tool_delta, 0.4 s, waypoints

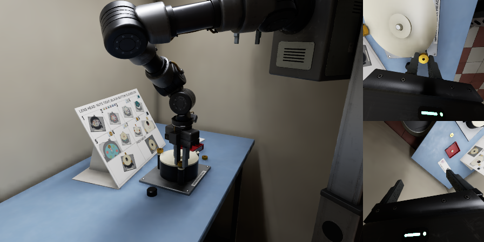R 290 -9 1198, 0 100 0, -88 0 -48, 110. L 8 385 791, 0 100 0, 75 0 -66, 23. Base. Camera 479, 1 29 96, 100 -2 0

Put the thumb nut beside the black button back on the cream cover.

R500501500 L500500501500499565515 B500500500
